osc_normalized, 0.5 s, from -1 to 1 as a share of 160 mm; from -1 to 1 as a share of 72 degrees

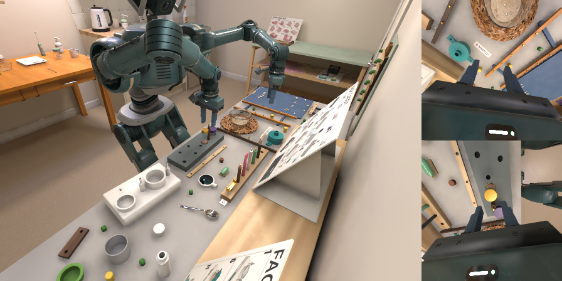R 296 10 124, -1 0 -100, -100 0 1, 40. L 442 323 163, 1 -1 -100, -50 86 -1, 54. Base. Camera 741 -650 605, -44 68 -59, 82 57 4

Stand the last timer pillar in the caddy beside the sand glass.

[0.538, -0.365, 0.148, 0.003, -0.002, 0.162, 0.26, 0.000, 0.000, 0.000, 0.000, 0.000, 0.000, 0.02, 0.000, 0.000, 0.000]
